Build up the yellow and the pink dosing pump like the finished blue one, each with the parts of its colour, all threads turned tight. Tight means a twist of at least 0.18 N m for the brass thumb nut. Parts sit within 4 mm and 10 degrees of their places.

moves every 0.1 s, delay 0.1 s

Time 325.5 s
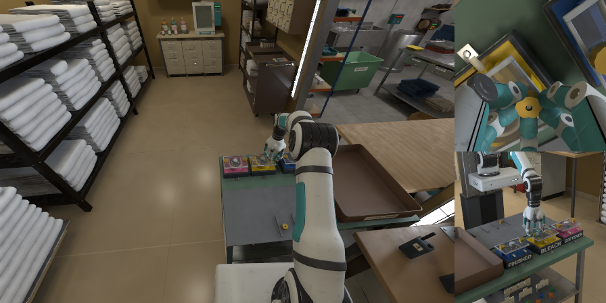C545 R566682429500600500510500401018t500482646i516502645m508514645r489513646l482494646e556574338

Rt500509496i488497495m491493495r508491494l514501493
Rt500502499i498500499m498499499r501498499l503500499
Rt500499500i501500500m500501500r499500500l500499500
Rr500500499l500499500
Ri500499499m500500499r500500499l500499499
Rt500499499i501499499m500500499r500500499l500499499
Rt500496500i504498500m502503499r498502499l497498499
Rr498502499l497498499
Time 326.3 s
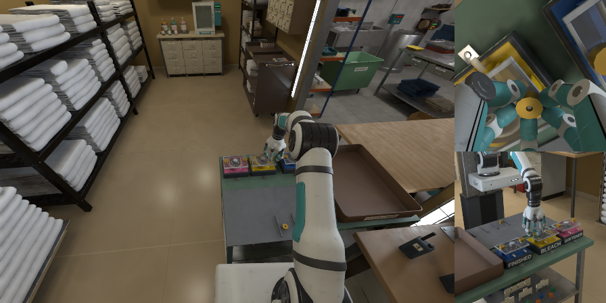C545 R566682429500600500510500400025t500479646i519502645m510517646r487516646l479494646e556574338

hold
Ri502497501m502501501r500502501l499499501
Ri501495501m502501501r500502501
Ri501494501
Ri501495501
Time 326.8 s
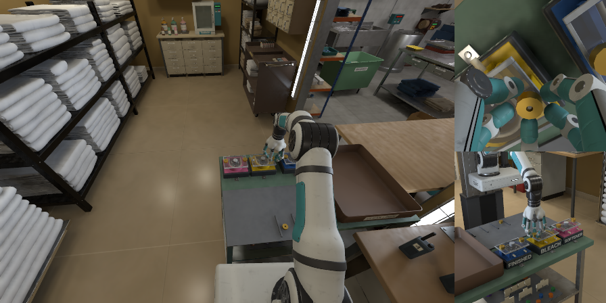C545 R566682429500600500510500401030t500476647i522496646m513519646r486518646l477492647e556574338

R500499499m501500501r500501501
Ri500498501
R500499499500496500500r500501500
R500499499500486500500i500499500
R501499499500474500500
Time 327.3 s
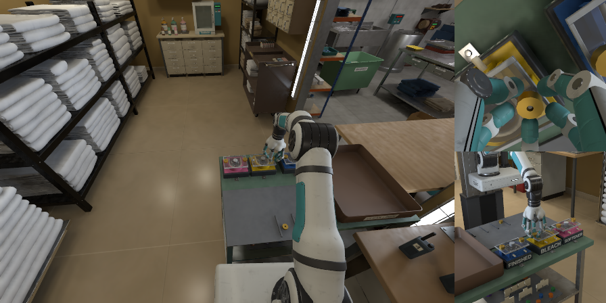C545 R566682429500600500520500402031t500476647i523493647m514519647r486519646l477492647e556574338

R501499499500461500500
R501499499500453500500
R500499499500450500500
R500499499500450500500
R500499499500450500500
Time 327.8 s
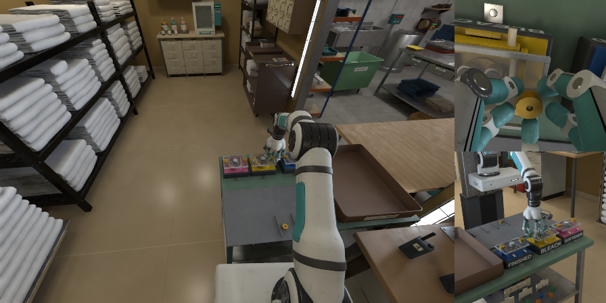C545 R566682430501600500587500452032t500476647i523493647m514519647r485520646l477492647e556574338

R501499499500450500500
R501499499500450500500
R501499499500450500500
R500499499500450500500
R500499499500450500500
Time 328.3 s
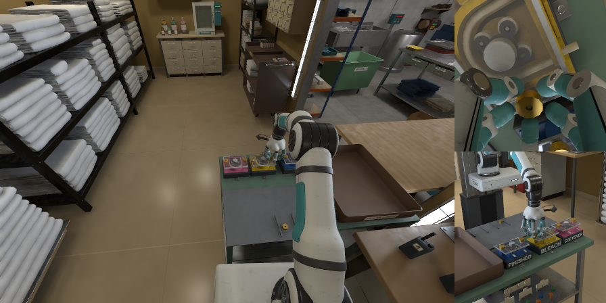C545 R566682430500600500593499535032t500476647i523493647m514519647r485520646l477492647e556574338

R500499499500450500500
R501499499500453500500t500503500i497501500m498497500r501498500l503501500
R501499499500463500500t500505500i495501500m497495500r503497500l505502500
R501499499500480500500t500505500m497495500r503497500l505502500
R500499499500502500500i495502500m496495500r503496500l506502500
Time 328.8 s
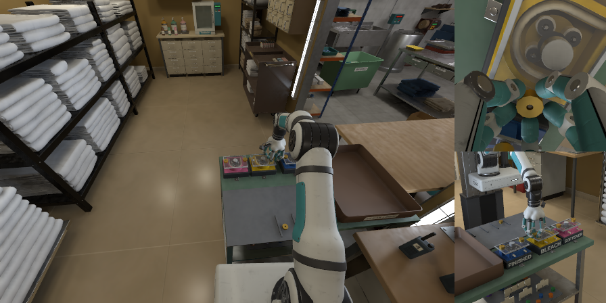C545 R566682430500600501537499593024t500480647i519493647m512516647r488517646l481493647e556574338

R501499499500522500500t500499500i495502500m496495500r503496500l506502500
R501499499500538500500i499500499m499499499r503496500l501501499
R501499499500542500500t500506497i493503496m495494495r503495497l508502495
R500499498500535501500t500512494i485506491m490487490r507489492l516503490
R500499498500528501500t500517491i479508487m485482486r511484487l523504486
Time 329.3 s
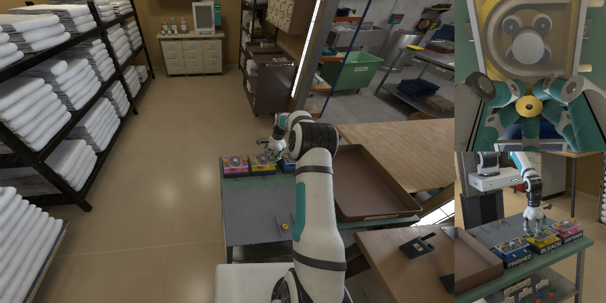C545 R566682429500600500583500556020t500481646i517493647m512513647r491514646l482498647e556574338

R500498499500525500500m483483486l523501487
R500498499500525500500i480510487m481484486r507484490l523498488
R500498499500525500500r505483490l523495488
R500498498500521500500i483513488m481486487l524493488
R500498498500511500500i484516488m481488487r503481490l525491487
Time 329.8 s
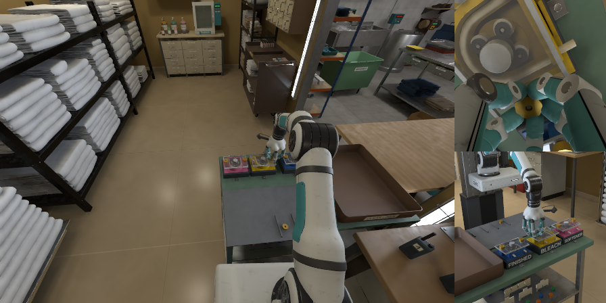C545 R566682429500600500599500517018t500482646i514489646m513510646r495516645l482502646e556574338

Ri485517488m480488487r501480490
Ri486518488m479488487r500479490
hold
Rt500509496i489508494m487492493r503489495l516497493
Rt500502499i498502499m498498499r500498499l503500499
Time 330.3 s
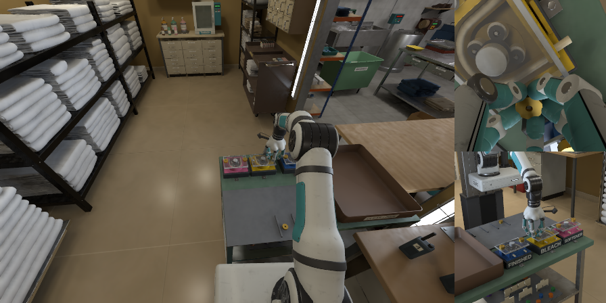C545 R566682429500600500599500512018t500482646i514489646m513511647r495517645l482498647e556574338

Rt500499500i500499500m501500500r500500499l500501500
Ri501500500r499500500l500500499
Rt500499499m500500499r499500499l500499499
Ri501501499m500501499r499500500l499499499
Rt500496500i504500499m501503499r497503500l496498500
Rm502504499r496503500
Rt500498500m501503500r497502500
Ri503501500m501504500r497500500l498498500
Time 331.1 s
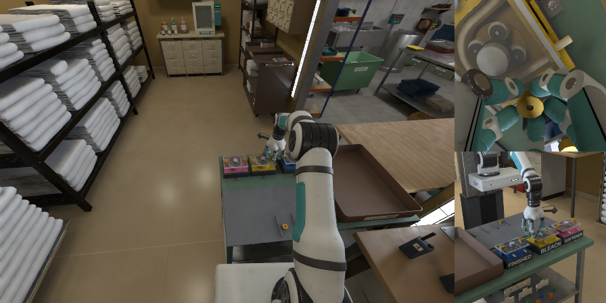C545 R566682429500600500599500511028t500476646i519488646m516514646r492520645l478497646e556574338

R500495499t500499500i504503501m499504500r496500501l499497500
R500485497m499504500r495500501l499496500
R501480490500497500500
R501488476500490500500i502501500l500498500
R501499463500481500500i501501500r499500501
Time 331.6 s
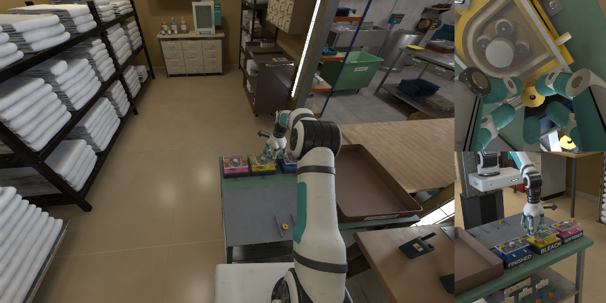C545 R566676426500600500599500515032t500476646i523491646m515519646r487520646l476493646e556568333

R501504453500471500500
R501506448500464500500
R501507447500460500500m499501500
R500506449500458500500
R500506451499457500500
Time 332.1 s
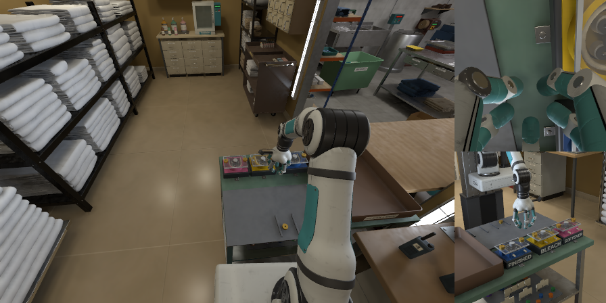C545 R566680400500600501570499571033t500476646i523492646m515520646r486520647l476492646e556552319

R501506453499456500500
R501506454499456500500
R501506453500457500500
R501506452500457500500
R501506451500457499500
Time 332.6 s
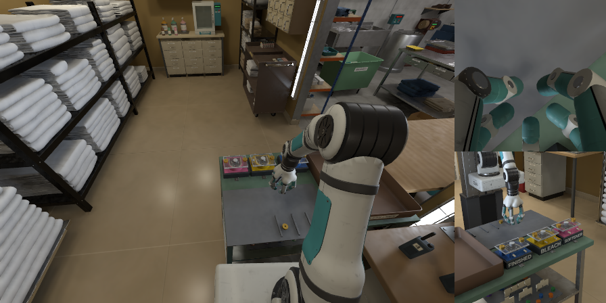C545 R567683374500600501495499600033t500476646i523492646m514520646r486520647l476492646e556543306

R501506449499457499500
R500507447499460500500
R500507448499465500500
R501506453500472500500
R501504463500482500500
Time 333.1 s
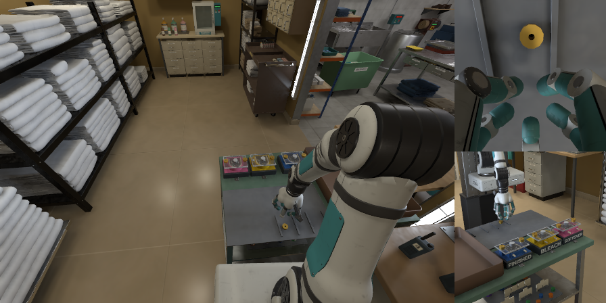C545 R567687346500600500428500570033t500476646i523492646m514520646r486520647l476492646e555537293

R500503475499491500500
R500501488
hold
hold
hold
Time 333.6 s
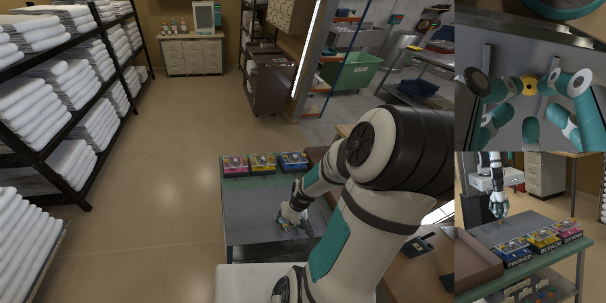C545 R567689337500600500420500560033t500476646i523492646m514520646r486520647l476492646e555536291

hold
R501511500
R502521500t500501500i499501500m500499500r501498500l501500500
R502521500t500504500i496502500m498496500r503495500l504501500
R501515499
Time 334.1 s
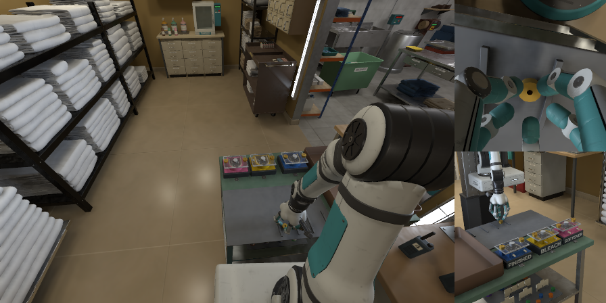C545 R567695338500600500420500561032t500476646i523492646m514520646r486519647l477492646e557539299

R500507499t500504500i496501500m497496500r503495500l505501500
Rt500504500i496501500m497496500r503495500l505502500
Rt500504500i496501500m497496500r503495499l505502500
Rt500499500i499500500m500500499r501499499l505502500
Rt500502498i496501498m498497498r503496497l503501498
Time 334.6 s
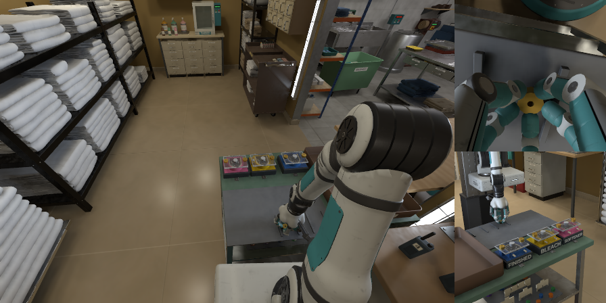C545 R567697338500600500420500561022t500481647i519494647m512516647r489514648l482494647e558540301

Rt500506497i492503495m495493495r506492495l507503495
Rt500510496i487504493m492489494r508488493l511504493
hold
R501498499t500508496m493490494
R500491500
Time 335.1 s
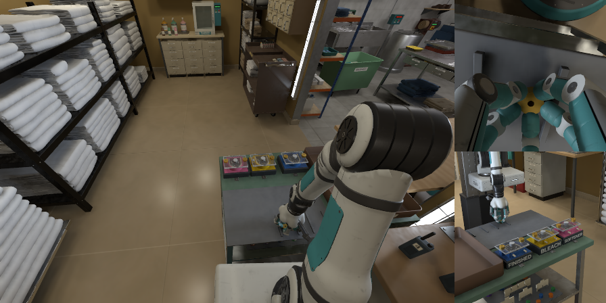C545 R567697338500600500420500561019t500482646i518494646m511515646r491513647l484494646e558540300

R499484503500499500500
R496484514500494500500i488505494
R492487527500488500500i495502497l506502497
R488489540500480500500r504495497
R485490548500473500500t500497504i504499504m502504504r498503504l496500504
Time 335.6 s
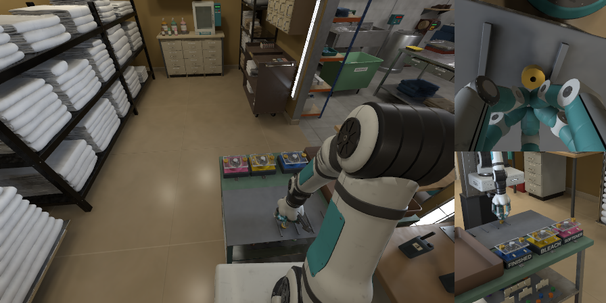C545 R565690347500600500413500549005t500488643i510496643m507509643r495507643l490496643e554539299

R484491550500468500500t500499503i502500504m501502504r499501503l498500503
R484491550500465500500t500501502m500501503r500499502l500501502
R485490550500463500500t500504501i497501501m498497501r503496501l503502501
R486490547500463500500t500505500i495502500m497496500r503496500l504502500
R492494527501477500500t500506500i495502500m496495500r504494502l505502500
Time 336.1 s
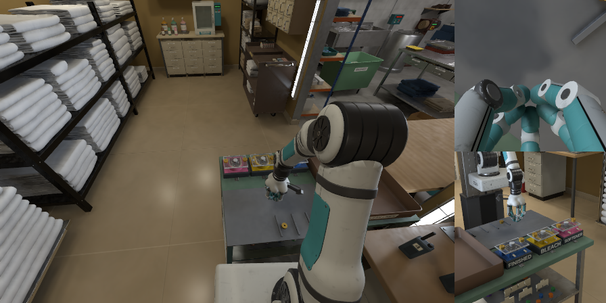C545 R556685375501600499401501486008t500488647i512496647m508511647r494508648l488496647e551545311

R498498506t500507499i493502501m495494500l507503501
Rt500507499i492502501m494492501l509503501
R501498499500500500500t500505497i492502498m494492498r506492496l509503498
R501491499t500502497i496501497m496496497r503495498l504501497
R501483497t500492499i508497499m503504497r497504499l492498499
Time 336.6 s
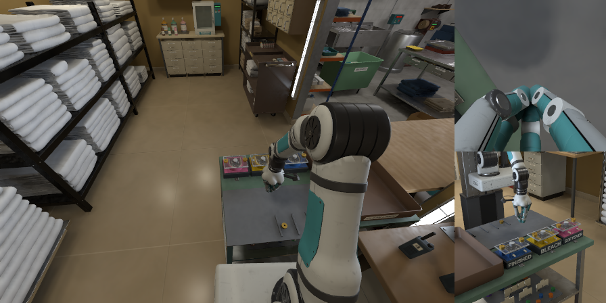C545 R554684379501600499404501473004t500489649i509497651m507509652r495507651l490496651e550545310

R504485487500501500500t500485500i513496497m507510496r491512497l487497496
R508495477500502500500t500488498i515496498m508512498r492511495l485496498
R511504467500503501500i509497497m505508498r492511497l491497497
R514509458500504501500r495507499
R515510454500505500500l499500499
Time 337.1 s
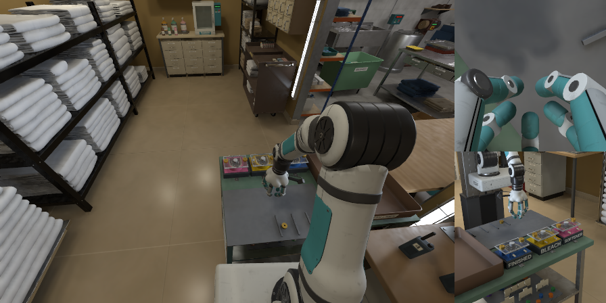C545 R558681368501600500403501476030t500475646i523493647m514519647r487517646l477492647e552540301

R515511453500506500500i501500500
R515511454500506501500
R514510456500505501500
R511508464500503500500
R508506474
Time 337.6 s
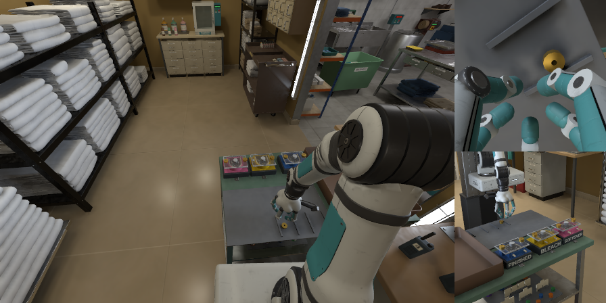C545 R565687343499600500401499486033t500475646i523492646m514519647r485520647l476492647e555537292

R504503486
R502500495
hold
hold
R500511500
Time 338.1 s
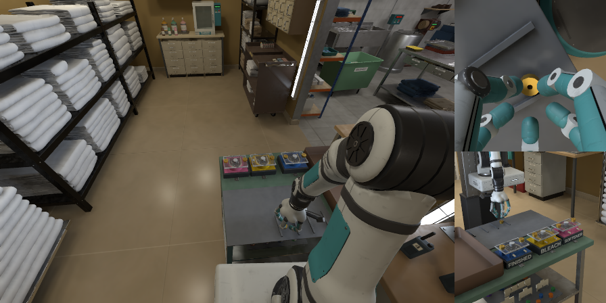C545 R567688338500600500401500486033t500475646i523492646m514519647r485520647l476493647e555536291

R500522500500501500500
R500522500
R500515500
R500507500
hold
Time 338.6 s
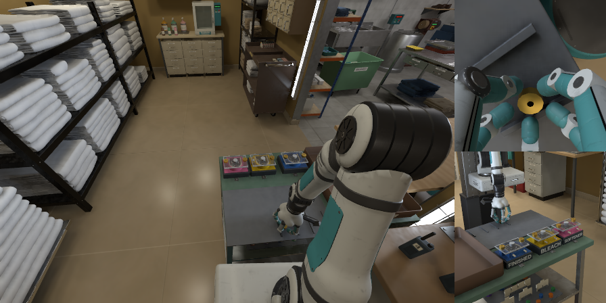C545 R567698338500600500401500487033t500475646i523492646m514519646r486520646l476493647e558541301

R501500499m500501500
Rt500501500i499500500m499499500r501499500l502500500
Rt500504500i496501500m497496500r503496500l505501500
hold
Rt500504500i496502500
Rt500502499i496501498m498497498r502497498l504502498
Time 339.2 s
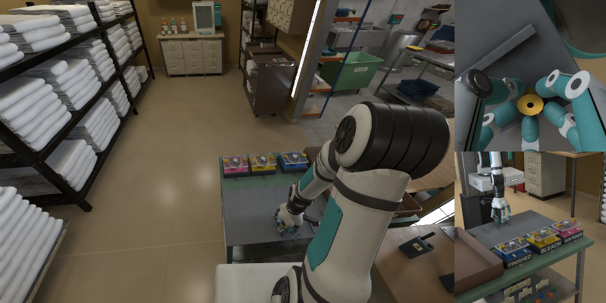C545 R567698338500600500401500487025t500479646i520493647m512517647r488517647l480493647e558541301

Rt500505498i493503496m495493496r504494496l508503496
R501499499t500507496i490503494m493490494r507491494l512504494
R504499500
R507499500m493492495r505492496
R508499500
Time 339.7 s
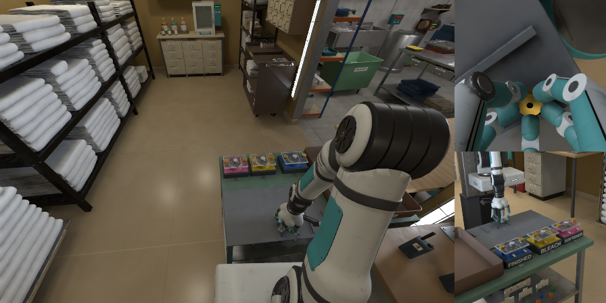C545 R568698338500600500401500487020t500482645i517494645m511514645r490514645l483493646e558541301

R507499500t500504498i494502497m494494496r504494497l507504496
R504499499t500501500i498501499m498498499r501498499l503501499
Rt500499500i501500500m501500500r500500499l499500500
Rm501501500r500501500
Ri501500500
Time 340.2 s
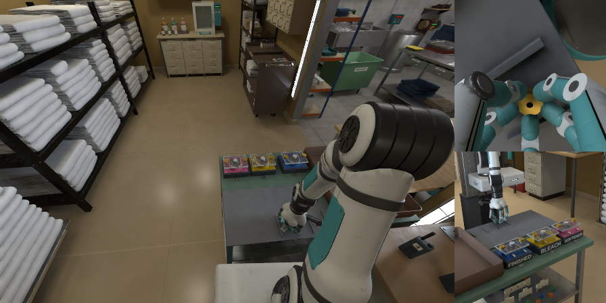C545 R570698338500600500401500487022t500480645i518494645m512515646r489515645l481493646e559541301

Rt500499500m500501500r499501500l499500500
R501500499t500499500
R501502499
R500504500
hold
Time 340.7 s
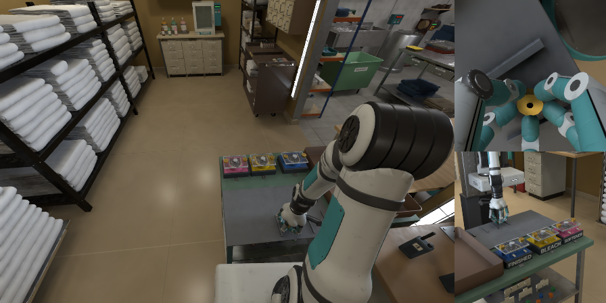C545 R570698338500600500401500487024t500479645i519494645m513516646r488516645l480493646e560541302

hold
Rt500499501i501499501m499500500r499501501l501501500
Rt500502501i498500501m497497500r501498501l504502500
Rt500502501
Rt500504501i497501501m500501501r502497501l500501500
Rt500499500i501500500r503496500
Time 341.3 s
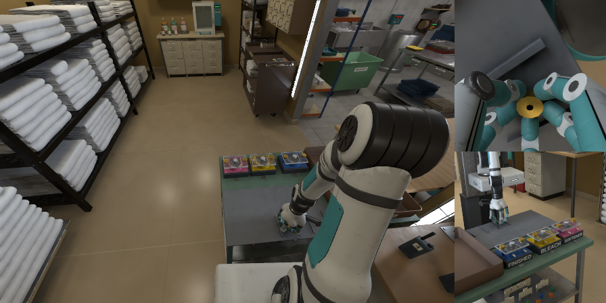C545 R570699339500600500401500487022t500480646i518494646m512515647r489515647l482493647e560541302

Rt500502499i497501498m497496498r502498498l505502498
Rt500505497i492502496m494492495r504494495l510503495
R501500499t500506497i491503495m494492495r504494495l510503495
Ri492503496
Ri492503496
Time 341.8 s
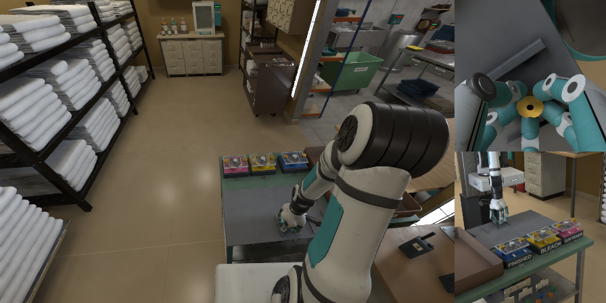C545 R570699339500600500401500487020t500481646i518494646m511515646r490514646l483494646e560542302

Rt500506497l509503496
Rm494492496
Ri491502495r504493496l510503495
Rm494492495
Rr505493496
hold
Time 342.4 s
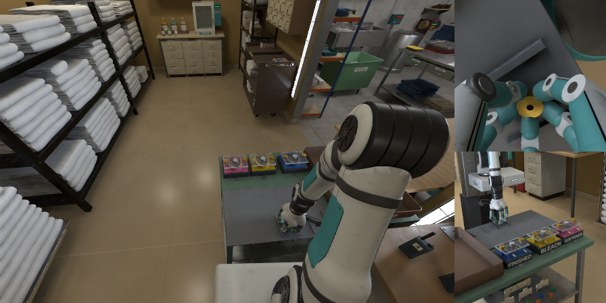C545 R570699339500600500401500487020t500481646i517494646m511515647r490514646l483494646e560542302

Rt500507497i491503496m494491495l511504495
R500498499
R500490500i490503495r505492495l511504494
R499483503500499500500t500507496m493491494
R495483514500496500500i489503494m493490494l512504494
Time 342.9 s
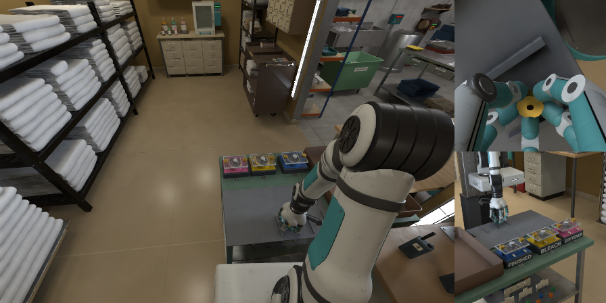C545 R570695339500600500401500486020t500482646i517494646m511515647r490514646l483494646e558540299

R490486528500492500500t500508496i488503494r506491495
R486488541500488500500
R484488548500484500500
R483489550500480500500
R483488550501478500500
